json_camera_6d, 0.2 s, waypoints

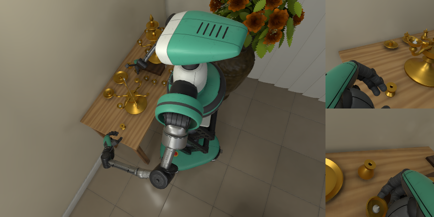R -202 -300 1562, -11 47 87, -25 -86 44, 24, tips 15 19 124, 15 72 125, 6 43 68, -10 40 61, -21 39 55. L -278 174 1245, 47 -16 87, 76 58 -31, 24, tips 14 -27 124, 24 -66 125, 7 -66 125, -10 -40 66, -22 -40 60. Base. Camera 2022, -9 -44 -89
{"right": {"position": [-0.202, -0.300, 1.562], "rotation": [-0.961, 0.174, -0.216, -0.255, -0.863, 0.436], "gripper": 0.024, "thumb": [0.015, 0.019, 0.124], "index": [0.015, 0.072, 0.125], "middle": [0.006, 0.043, 0.068], "ring": [-0.010, 0.040, 0.061], "little": [-0.021, 0.039, 0.055]}, "left": {"position": [-0.278, 0.174, 1.245], "rotation": [0.454, -0.801, -0.390, 0.756, 0.578, -0.307], "gripper": 0.024, "thumb": [0.014, -0.027, 0.124], "index": [0.024, -0.066, 0.125], "middle": [0.007, -0.066, 0.125], "ring": [-0.010, -0.040, 0.066], "little": [-0.022, -0.040, 0.060]}, "base": [0.000, 0.000, 0.000]}

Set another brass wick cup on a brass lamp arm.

{"right": {"position": [-0.224, -0.304, 1.535], "rotation": [-0.903, 0.254, -0.346, -0.387, -0.830, 0.401], "gripper": 0.009, "thumb": [0.015, 0.027, 0.123], "index": [0.015, 0.065, 0.124], "middle": [0.006, 0.043, 0.066], "ring": [-0.010, 0.041, 0.058], "little": [-0.021, 0.040, 0.054]}, "left": {"position": [-0.278, 0.174, 1.245], "rotation": [0.454, -0.801, -0.389, 0.756, 0.578, -0.307], "gripper": 0.024, "thumb": [0.014, -0.027, 0.124], "index": [0.024, -0.067, 0.125], "middle": [0.007, -0.066, 0.125], "ring": [-0.010, -0.040, 0.066], "little": [-0.022, -0.040, 0.060]}, "base": [0.000, 0.000, 0.000]}
